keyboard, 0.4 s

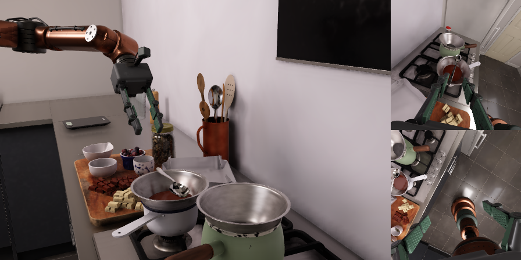R -361 75 527, 0 100 0, -39 0 -92, 138. L -121 231 893, 32 65 -69, -89 -5 -46, 41. Camera 1388, -1 27 96, 100 2 0

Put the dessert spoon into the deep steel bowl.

R> s1 L> d23 f18 s37 k4 e4 l4
